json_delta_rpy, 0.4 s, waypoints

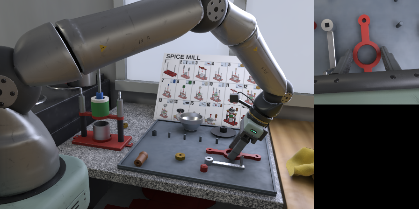R 509 -357 25, 1 46 -89, 100 0 1, 57. Camera -289 -352 414, 91 27 -30, 29 -96 1

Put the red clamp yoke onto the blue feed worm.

{"arm": {"position": {"x": -0.1, "y": 0.0, "z": 8.9}, "rotation": {"roll": -0.1, "pitch": 0.5, "yaw": 0.0}, "grip": 0.43}}
